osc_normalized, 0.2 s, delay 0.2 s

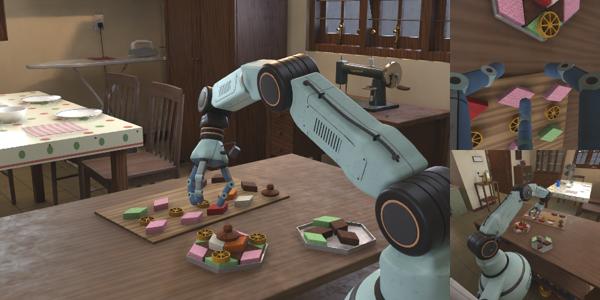R -191 -576 79, 42 16 -89, 71 -68 21, 60, tips 0 -38 147, 32 18 146, -33 19 147. Base. Camera 846 243 551, -78 -57 -25, -59 81 -1

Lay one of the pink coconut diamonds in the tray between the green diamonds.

[0.007, -0.036, -0.035, 0.006, 0.008, -0.008, 0.16, 0.000, 0.000, 0.000, 0.000, 0.000, 0.000, 0.000, 0.000, 0.000, 0.000, 0.000, 0.000]
